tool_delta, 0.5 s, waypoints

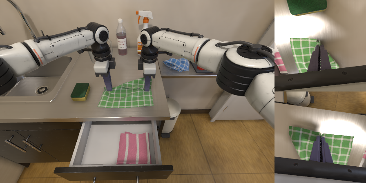R 48 447 458, 0 100 1, 0 1 -100, 3. L -136 430 445, 0 100 1, 0 -1 100, 3. Base. Head 0 46. Camera 1371, 0 72 70, 100 0 0

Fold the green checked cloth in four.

R501502476505500500501 L502502482496500500501 B500500500 E500500
